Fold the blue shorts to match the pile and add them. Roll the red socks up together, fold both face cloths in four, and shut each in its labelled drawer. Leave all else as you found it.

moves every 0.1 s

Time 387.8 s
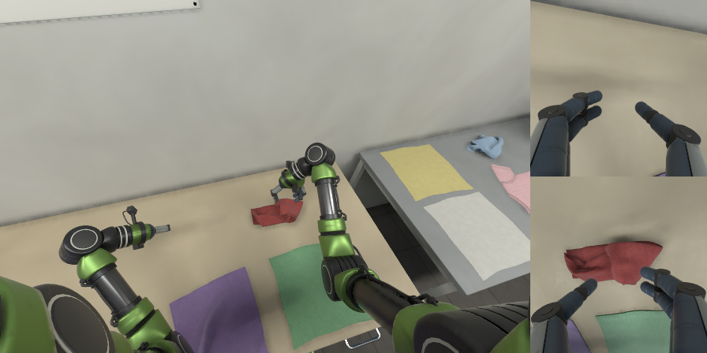C552 R525676363489599499598511517060t500461646i512538647m488538647e555647284 L411673327500589546597488522045t500532646i512469647m488469646e450657241 E500552

R535516505497504520500
R535516506497504521500
R533517505497504521500t500499500
R526519504497503519500
R519523502498502517500
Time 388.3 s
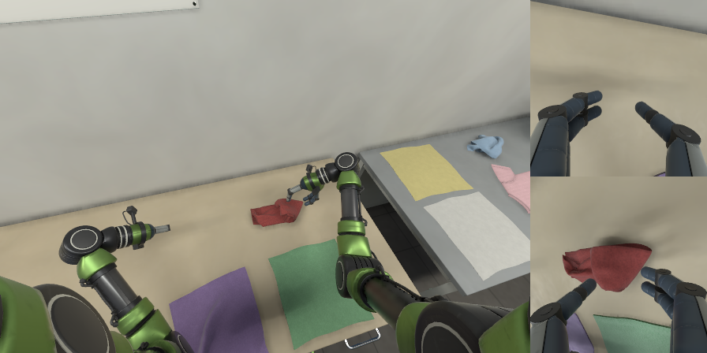C552 R536682365464593495592536511061t500460646i512539647m488539647e563647284 L411673327500589546597488522045t500532646i512469647m488469646e450657241 E500552

R512525501498502516500
R509526500499502515500
R505521500499501511500
R501517499
R499512499
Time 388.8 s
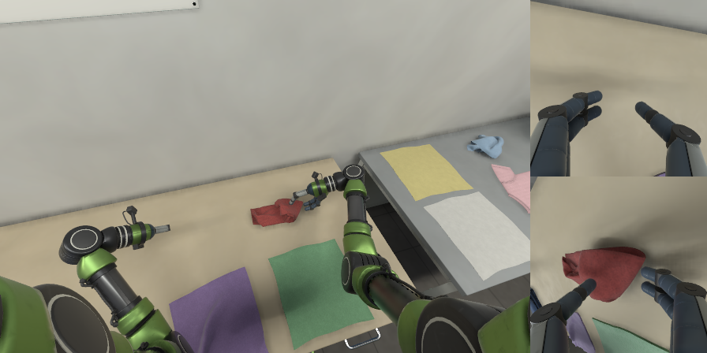C552 R539691365447585494584553509062t500460646i512539647m488539647e567646286 L411673327500589546597488522045t500532646i512469647m488469646e450657240 E500552

R497510499
R498507499
hold
hold
hold
hold
